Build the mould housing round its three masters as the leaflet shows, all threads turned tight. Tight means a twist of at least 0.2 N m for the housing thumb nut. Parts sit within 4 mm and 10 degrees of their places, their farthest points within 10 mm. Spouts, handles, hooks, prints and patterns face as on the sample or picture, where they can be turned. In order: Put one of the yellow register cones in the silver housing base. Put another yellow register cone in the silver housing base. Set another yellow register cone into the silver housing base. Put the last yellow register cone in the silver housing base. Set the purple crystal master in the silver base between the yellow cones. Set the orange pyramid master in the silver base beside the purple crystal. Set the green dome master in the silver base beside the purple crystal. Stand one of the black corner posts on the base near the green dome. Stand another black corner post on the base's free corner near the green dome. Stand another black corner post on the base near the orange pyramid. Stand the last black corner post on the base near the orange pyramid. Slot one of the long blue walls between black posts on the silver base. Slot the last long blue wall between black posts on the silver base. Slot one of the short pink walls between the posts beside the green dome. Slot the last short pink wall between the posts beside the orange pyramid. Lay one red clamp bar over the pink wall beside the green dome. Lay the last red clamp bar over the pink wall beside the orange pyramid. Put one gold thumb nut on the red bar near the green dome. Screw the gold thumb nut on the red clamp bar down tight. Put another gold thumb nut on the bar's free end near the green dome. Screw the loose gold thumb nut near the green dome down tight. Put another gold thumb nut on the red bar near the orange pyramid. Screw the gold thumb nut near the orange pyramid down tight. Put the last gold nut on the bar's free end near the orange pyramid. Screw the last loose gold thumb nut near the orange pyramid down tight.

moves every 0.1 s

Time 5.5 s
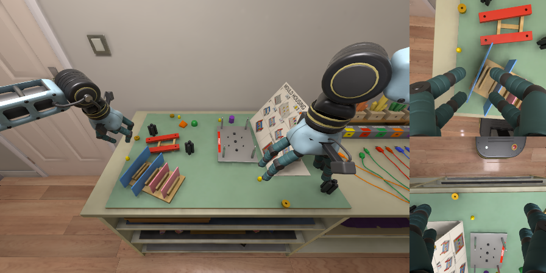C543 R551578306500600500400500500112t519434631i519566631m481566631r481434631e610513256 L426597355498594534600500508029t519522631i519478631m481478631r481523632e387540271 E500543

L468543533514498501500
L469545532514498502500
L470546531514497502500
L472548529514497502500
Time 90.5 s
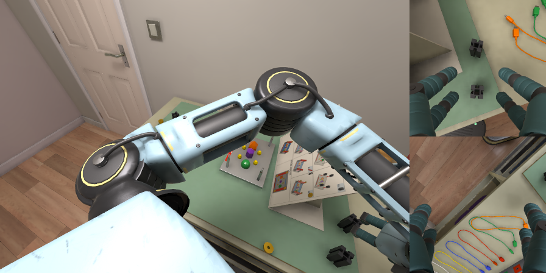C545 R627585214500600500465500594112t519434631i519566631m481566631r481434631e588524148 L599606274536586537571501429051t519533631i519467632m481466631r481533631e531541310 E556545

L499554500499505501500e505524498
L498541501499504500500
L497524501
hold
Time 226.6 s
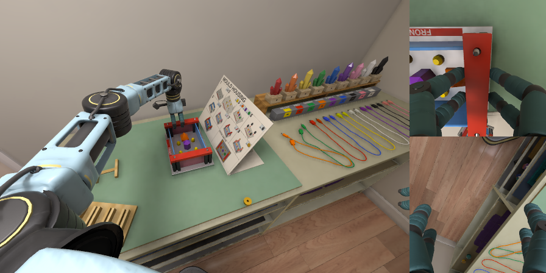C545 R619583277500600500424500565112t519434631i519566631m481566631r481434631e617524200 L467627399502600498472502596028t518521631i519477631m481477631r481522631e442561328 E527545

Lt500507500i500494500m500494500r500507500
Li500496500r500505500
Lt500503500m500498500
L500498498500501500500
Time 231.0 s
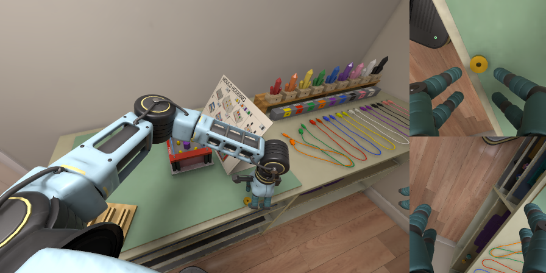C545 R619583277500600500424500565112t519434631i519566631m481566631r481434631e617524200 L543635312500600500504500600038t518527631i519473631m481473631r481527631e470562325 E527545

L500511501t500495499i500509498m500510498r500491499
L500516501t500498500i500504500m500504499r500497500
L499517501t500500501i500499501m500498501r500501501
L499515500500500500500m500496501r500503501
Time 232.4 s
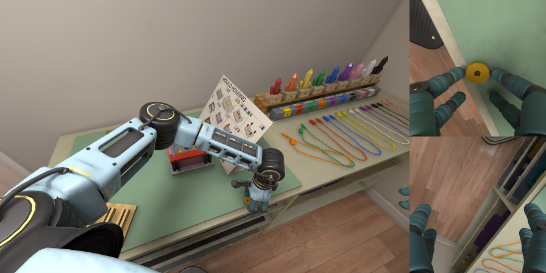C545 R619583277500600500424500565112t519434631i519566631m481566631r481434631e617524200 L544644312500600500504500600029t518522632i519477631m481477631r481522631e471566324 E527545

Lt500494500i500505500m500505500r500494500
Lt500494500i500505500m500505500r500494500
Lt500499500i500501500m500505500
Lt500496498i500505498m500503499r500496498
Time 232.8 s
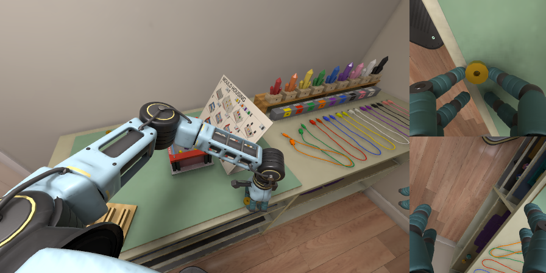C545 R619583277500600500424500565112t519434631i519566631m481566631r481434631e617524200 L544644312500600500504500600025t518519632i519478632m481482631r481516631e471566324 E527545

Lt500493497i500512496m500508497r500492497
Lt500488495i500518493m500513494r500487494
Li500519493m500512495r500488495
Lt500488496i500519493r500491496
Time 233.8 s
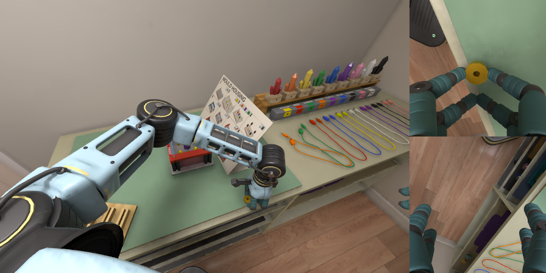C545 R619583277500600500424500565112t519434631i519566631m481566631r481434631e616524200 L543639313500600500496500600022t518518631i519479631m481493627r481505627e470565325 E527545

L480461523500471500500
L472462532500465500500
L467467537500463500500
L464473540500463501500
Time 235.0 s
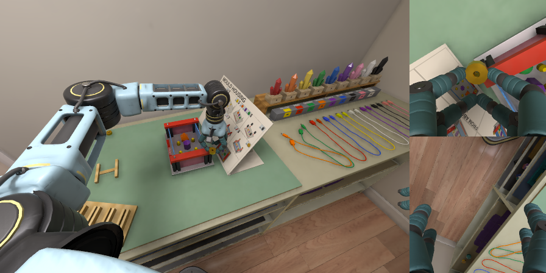C545 R619583277500600500424500565112t519434631i519566631m481566631r481434631e617524200 L507617356500600500402500519022t518518631i519479631m481493627r481505627e437554327 E527545

L476502527501476500500
L486503515501486500500
L493501506
hold
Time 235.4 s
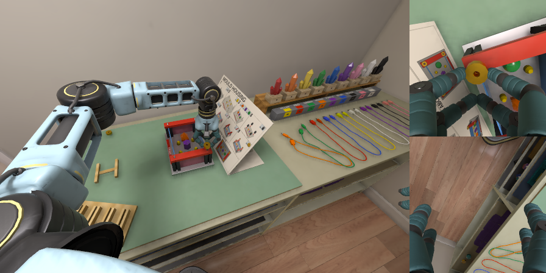C545 R619583277500600500424500565112t519434631i519566631m481566631r481434631e617524200 L502618361500600500400500502022t518518631i519479631m481493627r481505627e434554327 E527545

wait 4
L500499499
hold
hold
hold
L500501498499500499500
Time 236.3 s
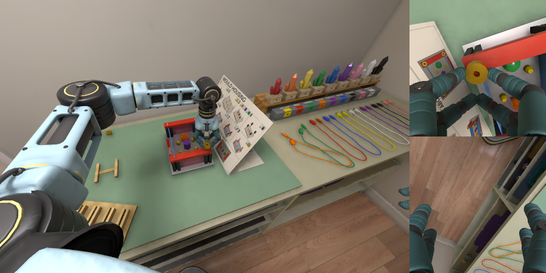C545 R619583277500600500424500565112t519434631i519566631m481566631r481434631e617524200 L502618361500600500400500503022t518518631i519479631m481493627r481505627e434554327 E527545

L500503498t500490497
L500505498499500498500
L500505499
L500504499
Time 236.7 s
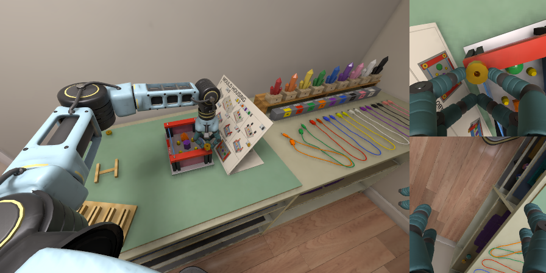C545 R619583277500600500424500565112t519434631i519566631m481566631r481434631e617524200 L503620361501600499400501503023t518518631i519480631m481493627r481505627e434555327 E527545

L500504499
L499504499
L499504499
hold
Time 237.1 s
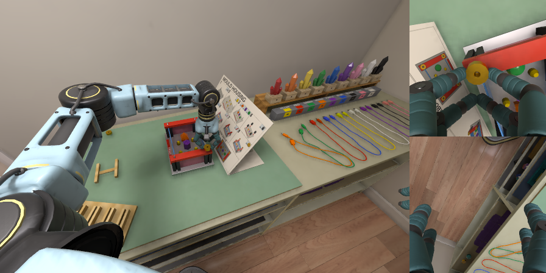C545 R619583277500600500424500565112t519434631i519566631m481566631r481434631e617524200 L503621361502600499400502503022t518518631i519480631m481493627r481505627e434555327 E527545

hold
hold
L503501498500525500500
L507501497500549500500
L510501495501566501500
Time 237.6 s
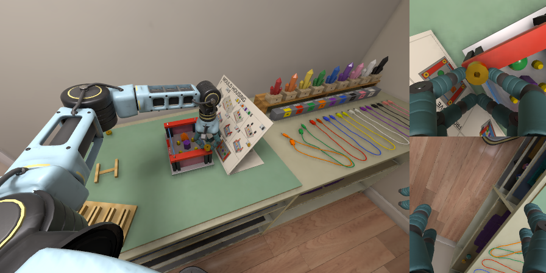C545 R619583277500600500424500565112t519434631i519566631m481566631r481434631e617524200 L504621361501600499404502527022t518518631i519480631m481493627r481505627e435556327 E527545

L509501492501570501500
L507501490501571500500
L505501489501571500500e504498501
L503501488500571499500
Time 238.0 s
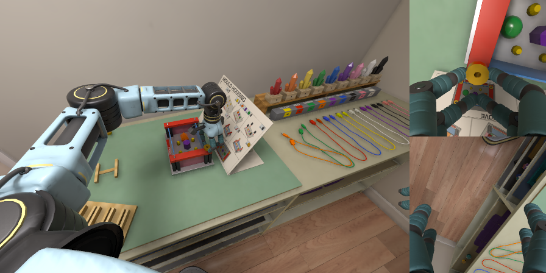C545 R619583277500600500424500565112t519434631i519566631m481566631r481434631e617524200 L507621358500600499458501591022t518519631i519480631m481493627r481505627e437556327 E527545

L501501487500571499500
L498501487500571499500
L496501488500571499500
L494501489500571500500
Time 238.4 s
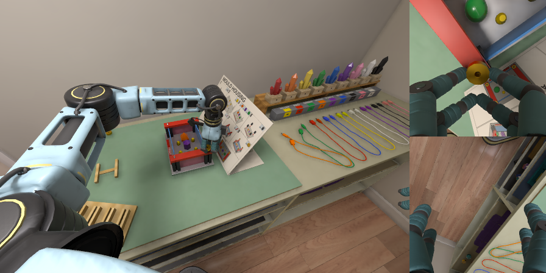C545 R619583277500600500424500565112t519434631i519566631m481566631r481434631e617524200 L507622354500600500542500591022t518519631i519481631m481493627r481505627e436556327 E527545

L492501490500571500500
L490501492500571500500e491498498
L489501494500571499500e491497498
L488501497500572499500
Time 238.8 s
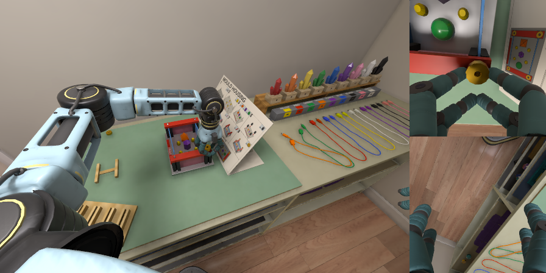C545 R619583277500600500424500565112t519434631i519566631m481566631r481434631e617524200 L504622352500600500597500526022t519519631i519481631m481493627r481505627e432555326 E527545

L488501499500572500500
L488501502500571500500
L489501504500571500500
L491501506500571500500
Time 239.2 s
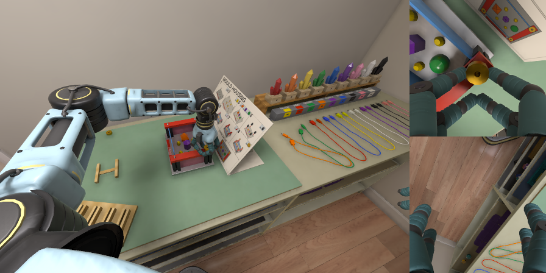C545 R619583277500600500424500565112t519434631i519566631m481566631r481434631e617524200 L500622352500600500582500443022t519519631i519480631m481493627r481505627e429556325 E527545

L492501507500571500500
L495501509500571500500e502498501
L497501510500572500500
L499501510500572500500
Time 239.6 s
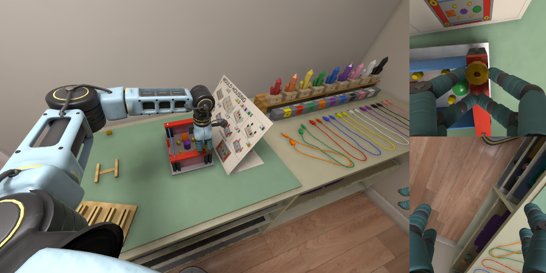C545 R619583277500600500424500565112t519434631i519566631m481566631r481434631e617524200 L498622356501600500509500400022t518518631i519480631m481493627r481505627e428555325 E527545

L502501510500572500500
L504501509500571500500
L506501507500567500500
L504500504501547500500
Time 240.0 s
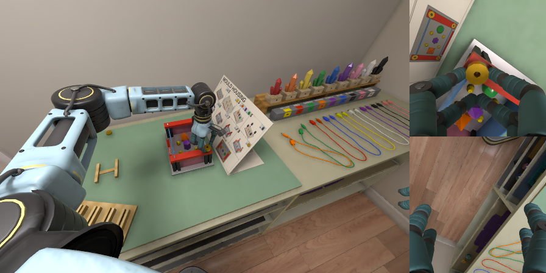C545 R619583277500600500424500565112t519434631i519566631m481566631r481434631e617524200 L499622359501600499431500428022t518518631i519480631m481493627r481505627e431556326 E527545

L502500501501524500500
hold
L500501498500502500500
hold
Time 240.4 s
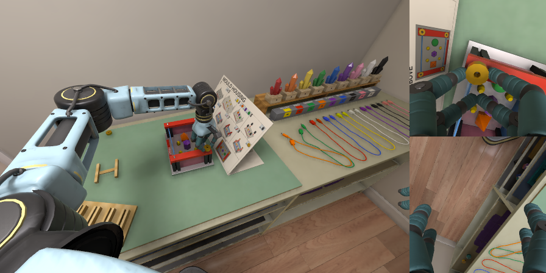C545 R619583277500600500424500565112t519434631i519566631m481566631r481434631e617524200 L500622360501600499417500444022t518518631i519480631m481493627r481505627e431556326 E527545

hold
L499499499
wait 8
L499500499500499500500t500495498i500509497m500502499r500498499
L499501498500495501500t500501500i500499500m500499500r500501500
L496501495501475501500t500502500i500498500m500498500r500502500
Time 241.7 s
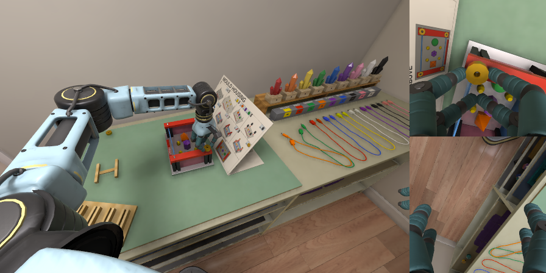C545 R619583277500600500424500565112t519434631i519566631m481566631r481434631e617524200 L500622360500600499418500443024t518519631i519479631m481492627r481506627e432556326 E527545

L494501492501452501500t500504500i500496500m500496500r500504500
L494500490501436500500t500505500i500495500m500491502r500511502
L495500489500430500500t500503500i500496500m500489503r500513503
L497499489500428500500i500499500m500490503r500512503
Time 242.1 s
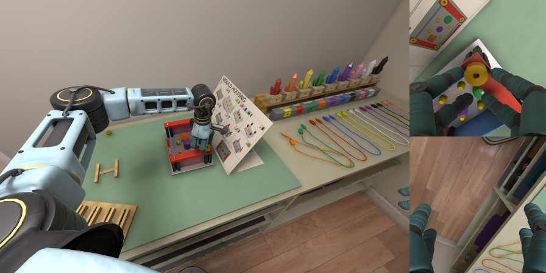C545 R619583277500600500424500565112t519434631i519566631m481566631r481434631e617524200 L498622357500600500472500404034t518524631i519474631m481485628r481515629e429556325 E527545

L500499488500427500500i500502500m500493502r500508502e497499499
L503499488501427500500m500495501e500499500
L505500489501427500500m500497501r500503501e503499501
L507500491500428500500e506499502
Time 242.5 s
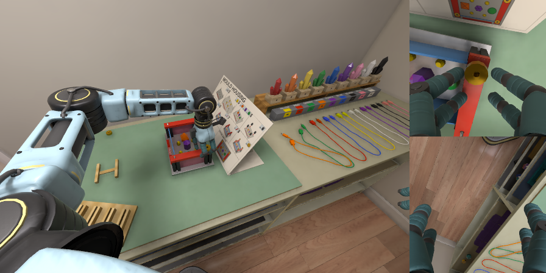C545 R619583277500600500424500565112t519434631i519566631m481566631r481434631e617524200 L499622353499600500558501418032t518524631i519476631m481478630r481522631e429556325 E527545

L508500493500428499500
L509499495500427500500
L510500497501427500500
L511500500501427500500
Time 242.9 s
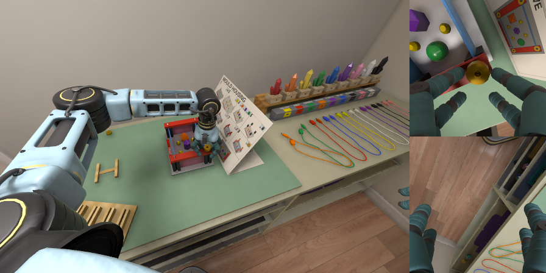C545 R619583277500600500424500565112t519434631i519566631m481566631r481434631e617524200 L502622351499600500600501494032t518524631i519476631m481477631r481523631e431556326 E527545

L511500502501427500500
L509499505501427499500
L508499507500428499500e512498503
L506499508500428499500e509497502
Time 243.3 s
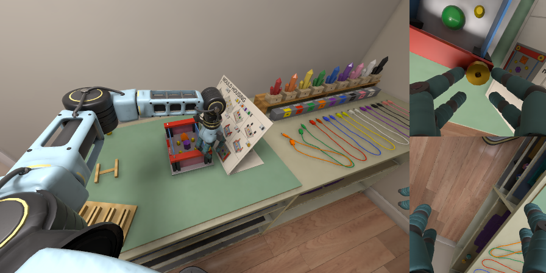C545 R619583277500600500424500565112t519434631i519566631m481566631r481434631e617524200 L506622353499600500575500566032t518524631i519476631m481477631r481523631e435557327 E527545

L504499510500428500500e510499502
L501499510501427500500
L498500510501427500500
L496500510501427500500
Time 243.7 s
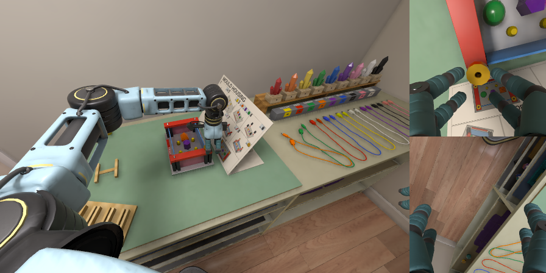C545 R619583277500600500424500565112t519434631i519566631m481566631r481434631e617524200 L507622356500600500495500600032t518524631i519476631m481477631r481523631e437557327 E527545

L493500510500428500500
L492499508500428500500
L490499506501428500500
L489499503501427500500e492498498
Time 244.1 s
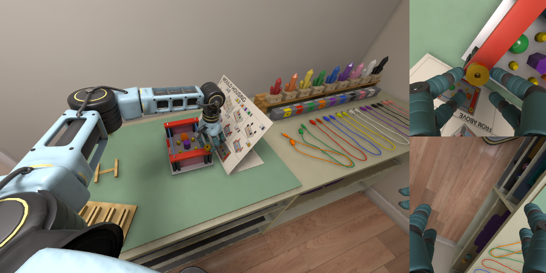C545 R619583277500600500424500565112t519434631i519566631m481566631r481434631e617524200 L505622360499600500419500559032t518524631i519476631m481477631r481523631e436558327 E527545

L488500501501431499500
L491500500500452499500
L495500499500476500500
hold
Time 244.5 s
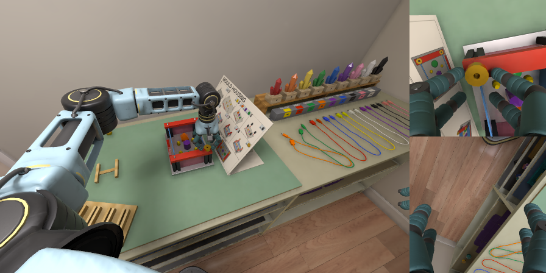C545 R619583277500600500424500565112t519434631i519566631m481566631r481434631e617524200 L502622360500600500401500487032t518524631i519476631m481477631r481523631e434558327 E527545

hold
hold
L500499500500502500500t500495500i500505500m500505500r500495500
L500499500500506499500
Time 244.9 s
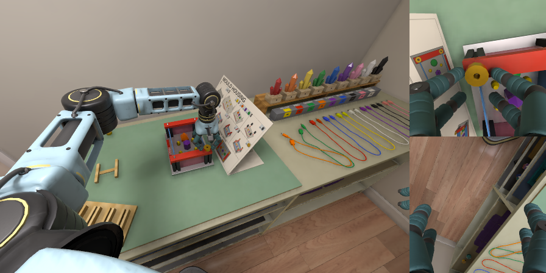C545 R619583277500600500424500565112t519434631i519566631m481566631r481434631e617524200 L502622360499600500401499487030t518523631i519477631m481478631r481522631e434558327 E527545

L504499499500524499500t500495500i500505500r500495500
L507500498500544500500t500499499i500503499m500502499r500498499
L509500497500559500500t500495498i500509497m500507497r500493497
L509499495500565500500t500491496i500515494m500513495r500487495
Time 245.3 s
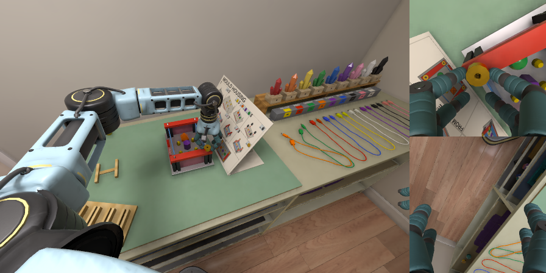C545 R619583277500600500424500565112t519434631i519566631m481566631r481434631e617524200 L504622360500600500405500530025t518520631i519480631m481483630r481517630e436558327 E527545

L508499493500567500500t500490496i500515494m500513495r500487495
L507499491501568500500t500489497i500516495m500510497r500490497
L505499490500568500500m500505499e504498501
L503498489500568500500r500497499e500497500
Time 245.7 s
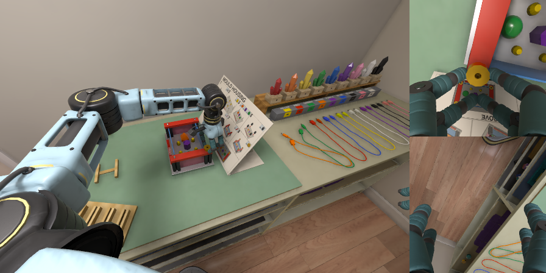C545 R619583277500600500424500565112t519434631i519566631m481566631r481434631e617524200 L507622358500600501449499586023t518519630i519481630m481493626r481507627e437558327 E527545

L501499488500568500500e499497500
L499499488500567500500t500490497i500514495m500502499r500499499e496499499
L497499488500567500500t500491497i500512496m500500499r500501500e495498499
L495499489500567500500t500492497i500511496m500499500
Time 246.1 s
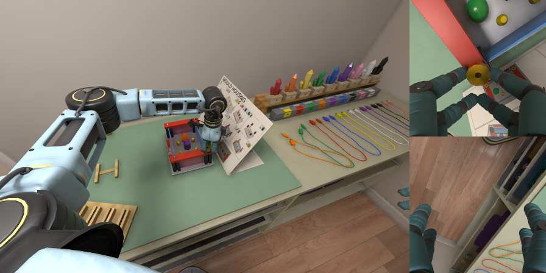C545 R619583277500600500424500565112t519434631i519566631m481566631r481434631e617524200 L507623354500600500539499592023t519520631i519481631m481493627r481507627e435557327 E527545

L493499490500568500500t500492498i500510497m500498501r500501501
L491498492500568500500i500511496m500500501r500499500
L490498494500567500500t500490497i500513495m500502499r500498499
L489499496500567500500
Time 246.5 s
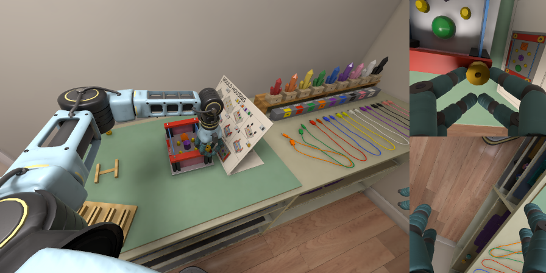C545 R619583277500600500424500565112t519434631i519566631m481566631r481434631e617524200 L504622351501600500595499532023t519520631i519481631m481492627r481507627e432557326 E527545

L489499498500567501500t500491497i500512496m500500499r500499500
L488499500500568501500t500493498i500511497m500499501r500501501
L489499502500568500500m500498501r500502501e493498498
L490499505500568500500e496495499
